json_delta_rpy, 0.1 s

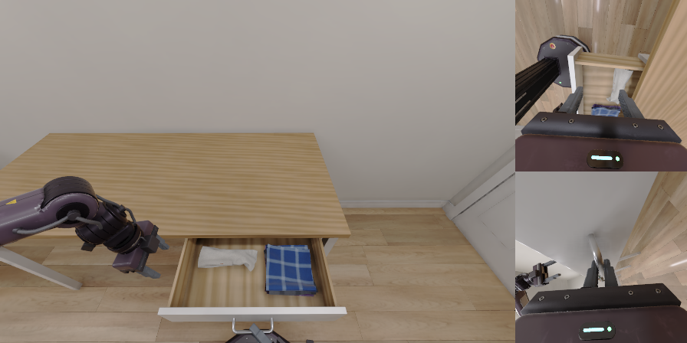R 205 11 719, 66 73 -18, -26 0 -97, 10. L 338 274 927, 0 -21 -98, 100 2 0, 66. Base. Head 0 45. Camera 133 1 1483, 71 0 -71, 0 -100 0

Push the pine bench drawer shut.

{"right": {"position": {"x": 12.0, "y": 0.0, "z": 0.0}, "grip": 0.00}}
